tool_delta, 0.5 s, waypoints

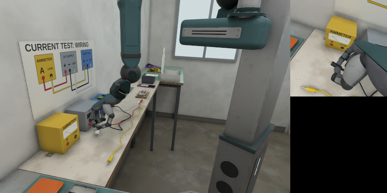R -151 329 552, 3 90 -43, -91 20 37, 1, tips 17 35 106, 19 56 108, 7 45 64. Base. Camera 412, 1 33 94, 100 -4 0

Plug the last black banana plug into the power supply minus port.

R473510463504514542499t500503499i501497498m500500501 B500500500
